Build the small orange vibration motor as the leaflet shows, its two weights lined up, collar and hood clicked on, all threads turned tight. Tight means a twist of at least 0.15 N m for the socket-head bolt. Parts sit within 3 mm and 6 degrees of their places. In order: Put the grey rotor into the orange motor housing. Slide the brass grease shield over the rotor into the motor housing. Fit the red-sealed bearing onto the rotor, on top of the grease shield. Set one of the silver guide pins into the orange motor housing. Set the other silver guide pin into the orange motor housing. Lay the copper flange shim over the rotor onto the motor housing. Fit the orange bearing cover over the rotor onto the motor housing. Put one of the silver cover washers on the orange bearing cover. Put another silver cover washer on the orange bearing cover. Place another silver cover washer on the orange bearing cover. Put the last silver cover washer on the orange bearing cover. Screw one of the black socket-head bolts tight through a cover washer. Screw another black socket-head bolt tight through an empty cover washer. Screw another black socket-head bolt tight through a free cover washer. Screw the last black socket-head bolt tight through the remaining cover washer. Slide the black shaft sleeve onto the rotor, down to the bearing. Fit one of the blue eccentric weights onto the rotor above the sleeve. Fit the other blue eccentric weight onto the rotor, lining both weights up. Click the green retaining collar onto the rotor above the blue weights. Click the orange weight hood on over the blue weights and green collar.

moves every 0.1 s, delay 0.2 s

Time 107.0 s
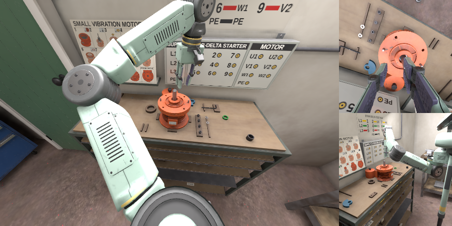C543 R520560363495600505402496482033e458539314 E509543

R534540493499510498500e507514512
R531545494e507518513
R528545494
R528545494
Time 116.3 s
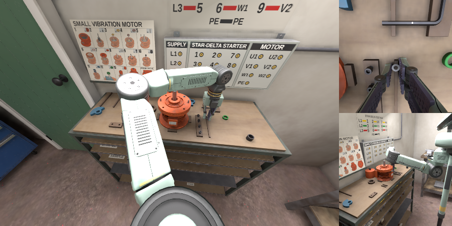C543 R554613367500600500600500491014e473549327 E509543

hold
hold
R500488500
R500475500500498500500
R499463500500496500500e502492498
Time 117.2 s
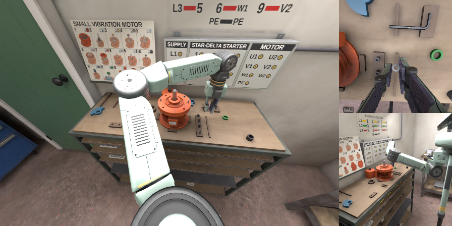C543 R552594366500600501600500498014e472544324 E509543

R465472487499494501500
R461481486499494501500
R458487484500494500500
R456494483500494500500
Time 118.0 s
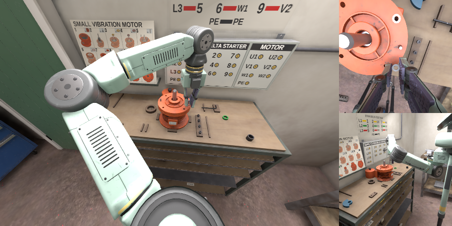C543 R520580353501600501599499516014e446539304 E509543

R497503499
hold
hold
R500503500
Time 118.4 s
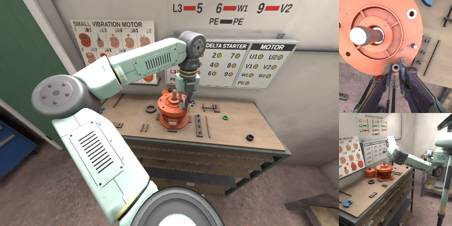C543 R517582352500600500599500517014e444540302 E509543

R501505500
R501504500
hold
hold
R500500500500500500507
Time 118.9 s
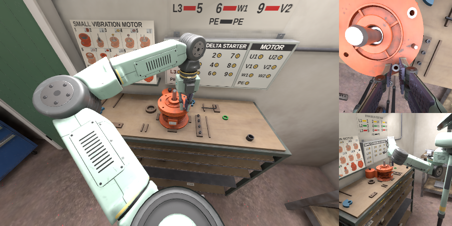C543 R518583353500600500599500517014e444540303 E509543

hold
hold
hold
hold
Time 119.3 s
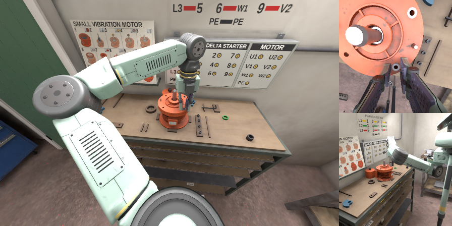C543 R517583353500600500599500517021e444540303 E509543

hold
R500491500
R500481500501501500486
R500471501503506501500
R498466502506512503500
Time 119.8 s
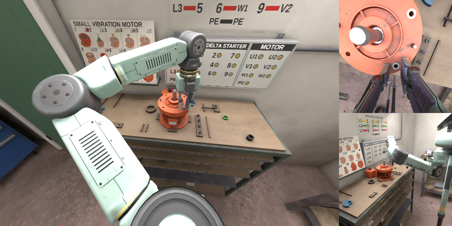C543 R518579352500600501599500516020e445538302 E509543

R488463508509519506500
R476465515511523509500
R463478522511524510500
R455494526510522509500
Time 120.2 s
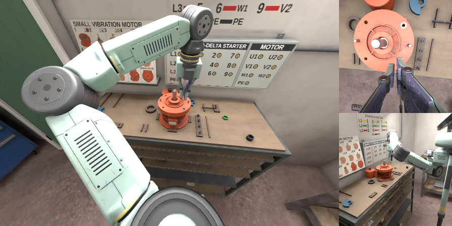C543 R512564356494599514599508490004e446533299 E509543

R451502529509521510500
R452506529509521512500e479520488
R454512528509521513500e479521487
R455518527509520513500
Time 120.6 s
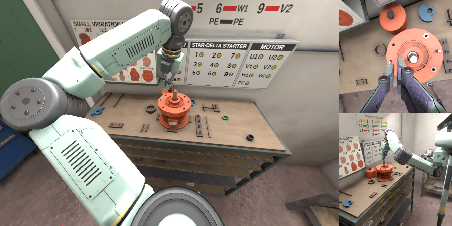C543 R492563367486594531589526461004e437540294 E509543

R456525526508520514500
R460530524508519515500
R461535523507519516500
R463536522507518516500
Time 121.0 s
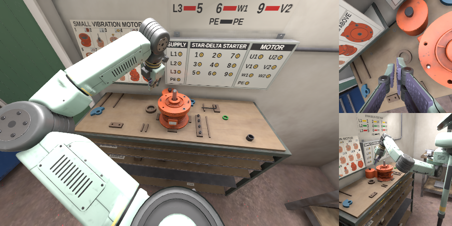C543 R473573378478586546566548442004e428549286 E509543

R462537522507518517500
R463536522506517517500
R464536522505516518500
R464536521505515519500
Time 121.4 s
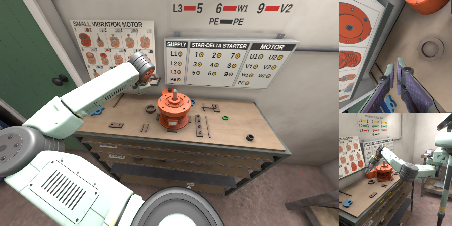C543 R456588388472575560535566434004e422560278 E509543

R464536521506514519500
R465535521505513518500
R471532520504511515500
R479526519503507510500
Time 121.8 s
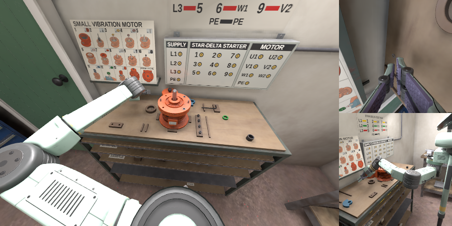C543 R440603397466562571501576435004e419568273 E509543

R486516520501503505500
R490507522
R491503523
R491503523
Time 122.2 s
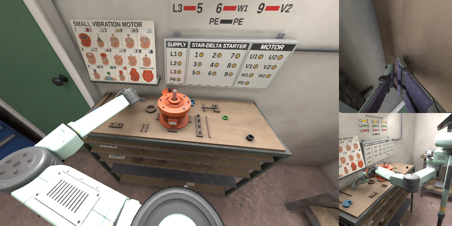C543 R432610405465557574489576436004e419572276 E509543

R495502514
hold
R501500500
hold
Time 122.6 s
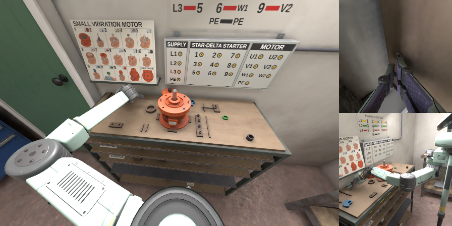C543 R429611411465557574489576436004e421573281 E509543

hold
R500500500
R499500503
R496501509
R496503510
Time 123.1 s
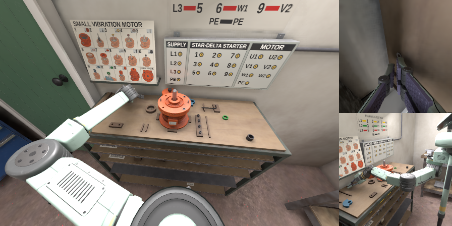C543 R429611412465557574489576436004e421573281 E509543

R498506505
R499506501
hold
R501503497
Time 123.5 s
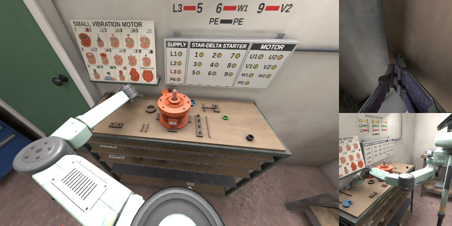C543 R428613415465557574489576436003e422574283 E509543

R504502491
R507501485500500500500
R507500482
R508501482
